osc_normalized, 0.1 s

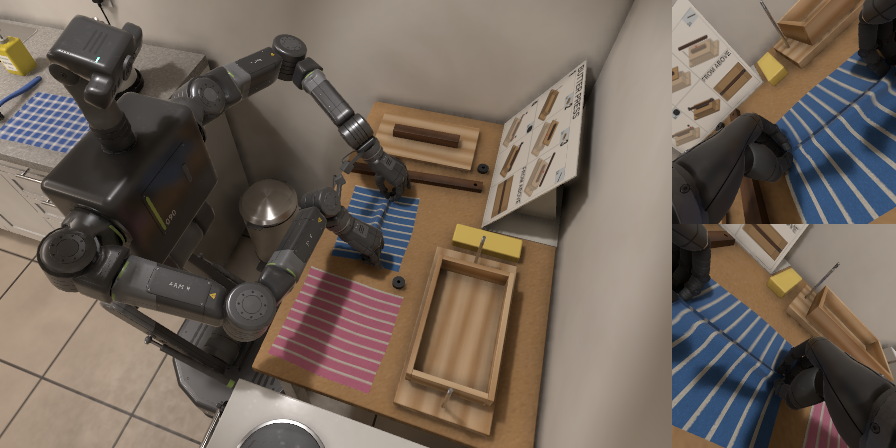R 447 161 18, 0 0 -100, 99 11 0, 0, tips 17 40 121, 21 61 124, 4 46 125, -12 51 122, -28 90 109. L 446 359 16, -1 0 -100, -100 8 1, 0, tips 18 -44 121, 21 -59 123, 4 -49 125, -13 -52 122, -28 -90 109. Base. Camera 659 -443 1045, -25 52 -81, 93 35 -6

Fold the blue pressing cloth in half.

[0.003, -0.001, 0.070, -0.002, 0.002, 0.013, 1.00, 0.000, 0.000, 0.000, 0.000, 0.000, 0.000, 0.000, 0.000, 0.000, 0.000, 0.000, 0.000, 0.000, 0.000, 0.000, -0.006, -0.002, 0.075, -0.001, 0.004, -0.014, 1.00, 0.000, 0.000, 0.000, 0.000, 0.000, 0.000, 0.000, 0.000, 0.000, 0.001, 0.006, 0.000, 0.000, 0.000, 0.000, 0.000, 0.000, 0.000]
